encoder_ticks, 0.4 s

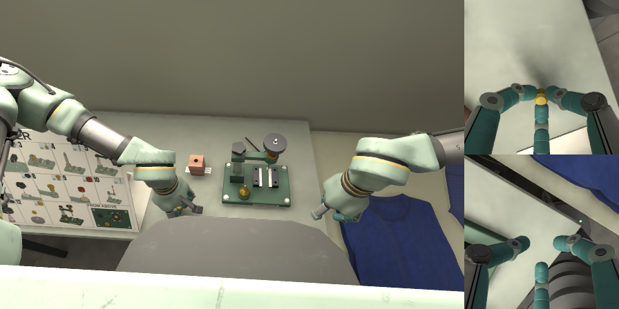R joints 94 52 -123 143 -137 83 72, 297 -229 108, 0 1 -100, -100 2 0, 34, tips 0 -25 147, 22 12 147, -21 12 147. L joints 88 34 -131 132 -143 72 -94, 314 171 32, 0 0 -100, -100 1 0, 13, tips 0 14 146, 13 -7 146, -13 -7 146. Torso joints 484. Base. Head 3 56. Camera 97 3 647, 55 3 -83, 5 -100 0
3119,2642,645,3676,485,2990,2862,34,0,-25,147,22,12,147,-21,12,147,3046,2440,559,3547,426,2870,978,13,0,14,146,13,-7,146,-13,-7,146,484,0,0,2048,2081,2686

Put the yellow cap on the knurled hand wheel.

3119,2641,645,3676,485,2990,2862,34,0,-25,147,22,12,147,-22,13,147,3151,2357,664,3547,607,2920,958,0,0,5,142,1,-1,140,-1,-1,140,484,0,0,2048,2080,2686
